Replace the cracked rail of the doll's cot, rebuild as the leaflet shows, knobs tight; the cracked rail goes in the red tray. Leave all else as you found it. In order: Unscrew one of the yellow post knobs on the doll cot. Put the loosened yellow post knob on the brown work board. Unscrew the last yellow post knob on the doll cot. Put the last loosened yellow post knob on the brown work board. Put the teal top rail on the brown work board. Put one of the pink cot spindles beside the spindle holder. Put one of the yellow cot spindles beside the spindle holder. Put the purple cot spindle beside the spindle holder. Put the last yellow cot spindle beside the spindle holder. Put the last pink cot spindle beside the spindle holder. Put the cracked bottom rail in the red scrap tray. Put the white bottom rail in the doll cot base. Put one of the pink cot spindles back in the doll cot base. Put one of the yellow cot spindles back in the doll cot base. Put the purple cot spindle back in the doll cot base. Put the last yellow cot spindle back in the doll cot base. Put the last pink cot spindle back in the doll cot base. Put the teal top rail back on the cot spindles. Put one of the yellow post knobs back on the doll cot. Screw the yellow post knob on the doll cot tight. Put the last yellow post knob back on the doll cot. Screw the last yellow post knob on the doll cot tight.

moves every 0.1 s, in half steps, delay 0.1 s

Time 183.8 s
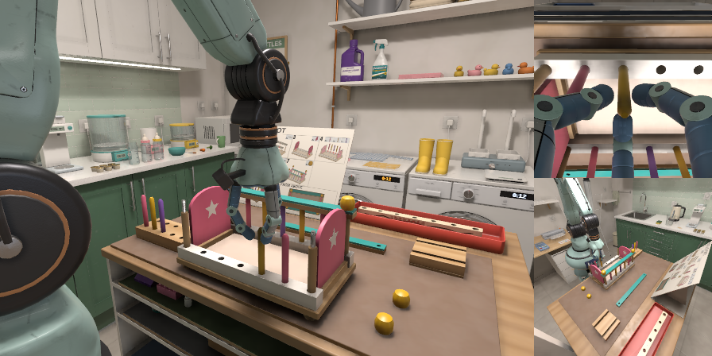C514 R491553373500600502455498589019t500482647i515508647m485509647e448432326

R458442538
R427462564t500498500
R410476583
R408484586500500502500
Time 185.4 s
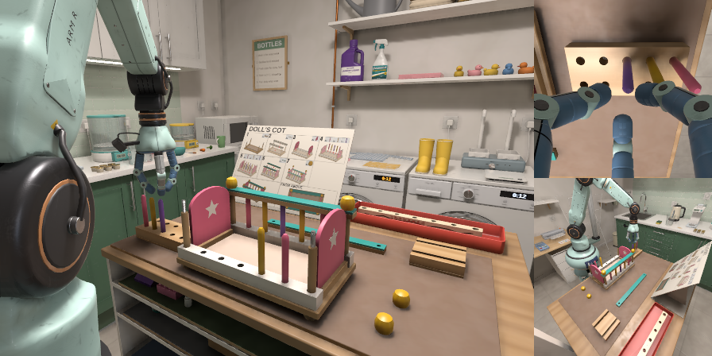C514 R429550430501600499455501589024t500480647i517510647m483510647e439441357

hold
hold
R502518500t500505500i495497500m504498500
R502534502
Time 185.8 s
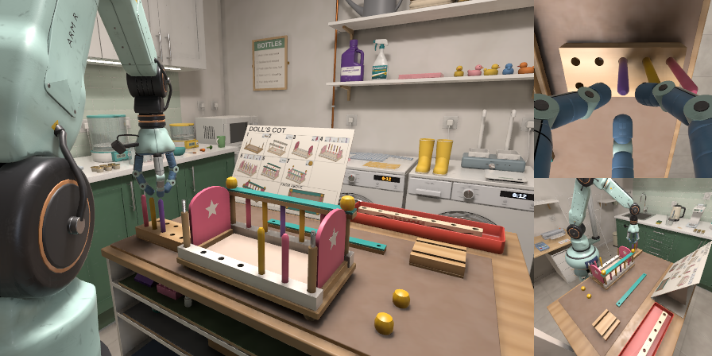C514 R429551430500600500455500589024t500480647i517510647m483510647e438442358

R500538502t500505500i495497500m505498500
R500530500t500505500i495497500m505498500
R500518498t500505500i495497500m505497500
Rt500505500i495497500m505497500
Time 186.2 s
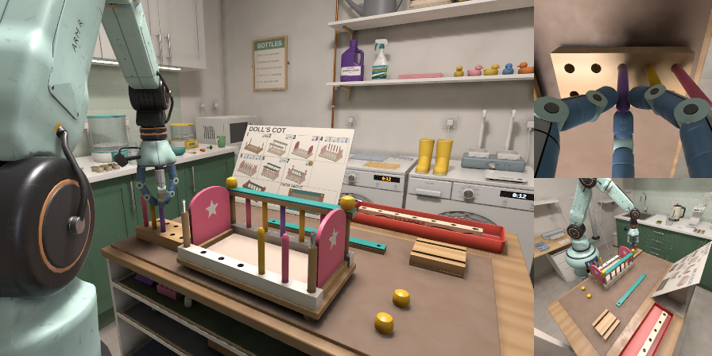C514 R429558430500600499455501589011t500487647i511507647m488507647e438444361

Rt500502499i497498498m503498499
Rt500505497i493495495m507496496
R500498500t500507496i490494494m509494494
R500478500m508495494
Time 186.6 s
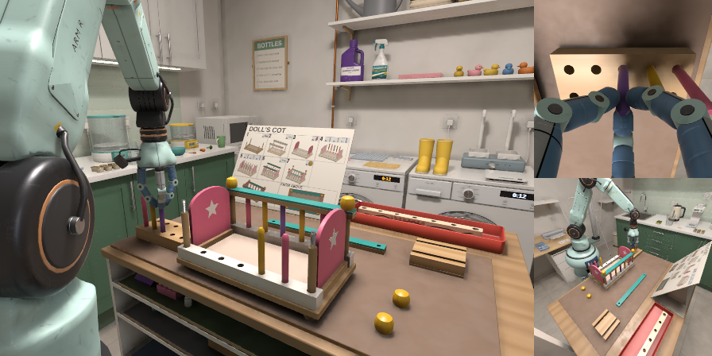C514 R429558430500600499455501589008t500488647i510506647m490506647e438444362

R498456500i491495495
R500432500
R504416496
R524414481
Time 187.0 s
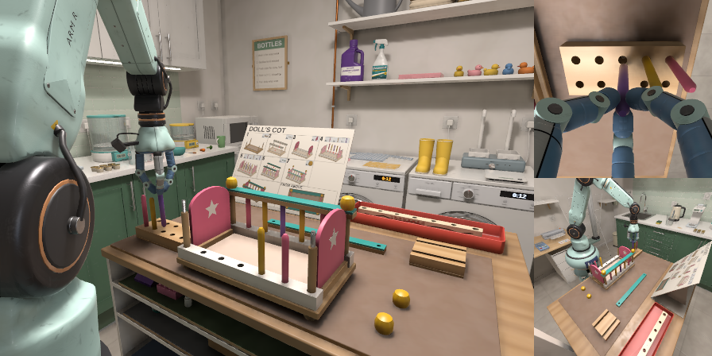C514 R429547430500600500455500589007t500488647i510506647m489506646e438442357

R548420463
R564424451
R570430445
R573430444
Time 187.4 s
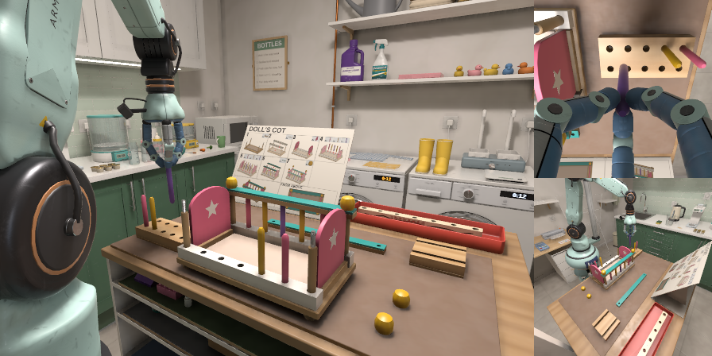C514 R440530422500600500455500589007t500488647i510506647m489506646e442436344

R573436444
R575452438
R578476432
R572518431
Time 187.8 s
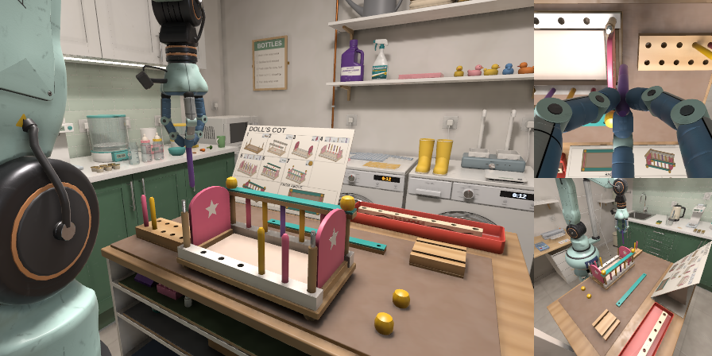C514 R456518408499600500455499589007t500488647i510506647m489506646e444432328

R566554433
R562572434
R560574434
R558572434
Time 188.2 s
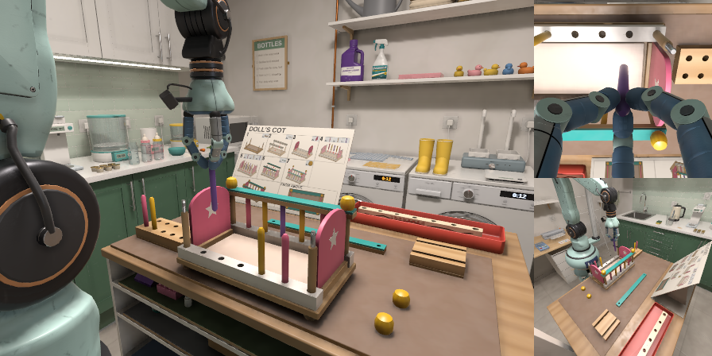C514 R469529394499600500455500589007t500488647i510506647m489506646e443431321

R555570438m508496496
R546560447
R534544462
R518524480
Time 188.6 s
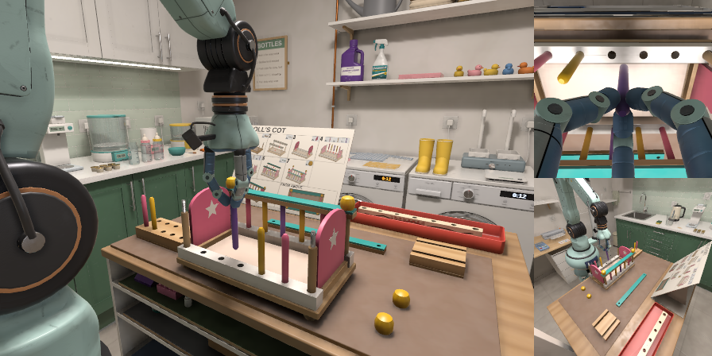C514 R480543382499600500455499589007t500488647i510506647m489506646e443431321

R507508493
hold
hold
R498510500494500499500
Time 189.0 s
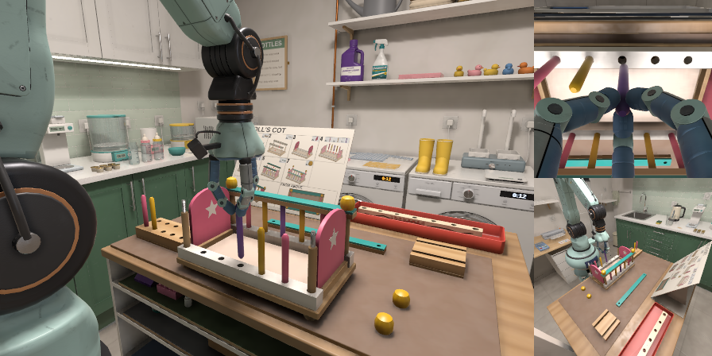C514 R482545380500600500455500589007t500488647i510506647m489506646e444431322

R498520500492500499500
R500526500494500499500
R500530500
R500530500
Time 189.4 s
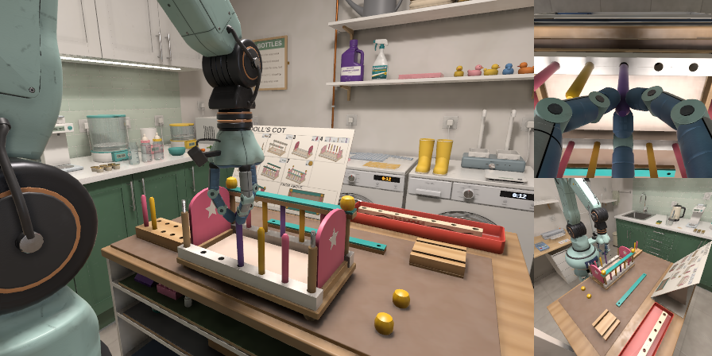C514 R481549380500600495455504589007t500488647i509506647m489506646e446432325

R500528500
R500516500
R500504500
hold
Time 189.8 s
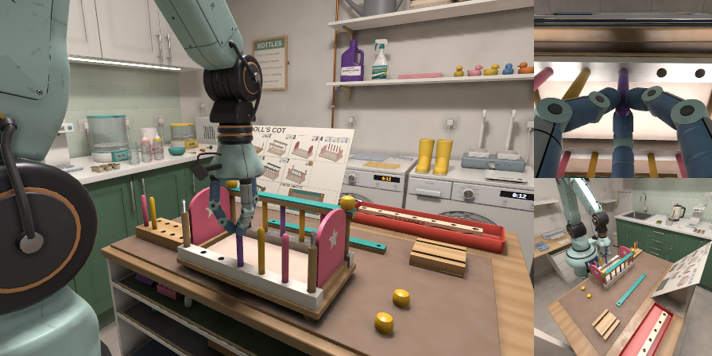C514 R481554380500600495455504589007t500489647i509506647m489506646e448432329

hold
Rt500505497i494495496m506497497
Rt500502499i498498499m502499499
Rt500499500i501501500m499501500
Rt500497500i503502500m497502500
Rt500495500i504503500m496502500
hold
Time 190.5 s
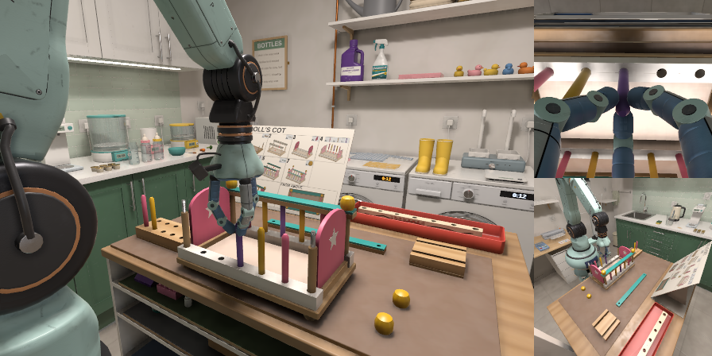C514 R481554380500600495455504589011t500487647i511507647m488507646e448432329

Ri503502500m499501500
Rt500499500i502500500
R500496500m499500500
R498468502
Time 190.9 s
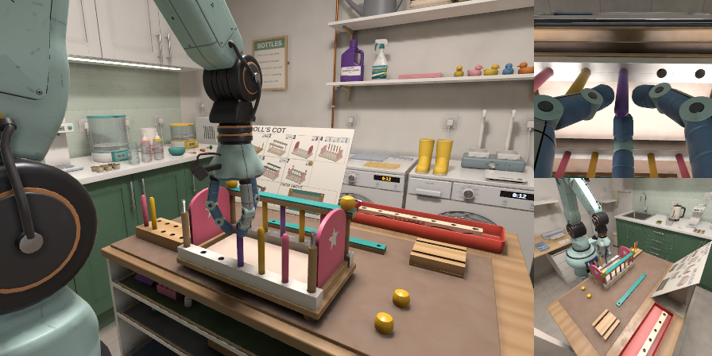C514 R481554380500600495455504589018t500483647i515509647m485509646e448432329

R491440509t500497500i502501500m497501500
R462440534m498501500
R433458561502500500500t500498500
R417472577
